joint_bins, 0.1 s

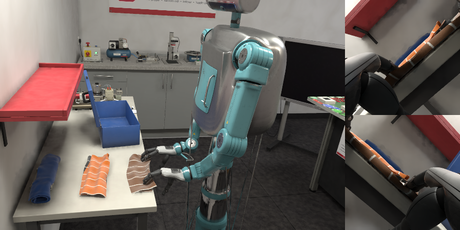R joints 0 10 -65 57 -95 -59 132, 321 -84 -20, 62 2 -78, 78 2 62, 94, tips 15 -6 125, 21 102 125, 4 103 125. L joints 15 16 -95 59 -70 -72 134, 329 103 -19, 62 -3 -79, -78 4 -62, 93, tips 15 6 124, 21 -102 125, 4 -102 125. Torso joints 539. Base. Camera 512 1192 768, -20 -91 -37, -98 19 6

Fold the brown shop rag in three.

127 128 127 128 127 127 128 242 128 128 128 128 128 128 128 128 128 126 128 128 129 127 126 128 243 128 128 128 128 128 128 128 128 128 128 128 128 128
